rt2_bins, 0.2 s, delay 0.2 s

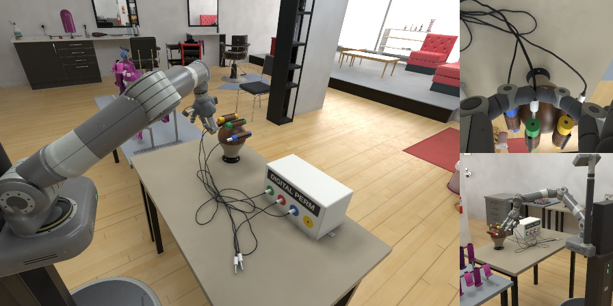R 633 353 223, 21 13 -97, -21 97 9, 0, tips 0 -14 158, 30 117 163, 0 8 161, -30 118 163. Camera 346 -621 724, 32 79 -52, 93 -36 3

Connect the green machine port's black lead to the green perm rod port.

0 134 129 129 128 128 128 255 128 128 128 128 127 129 128 128 128 128 128 128
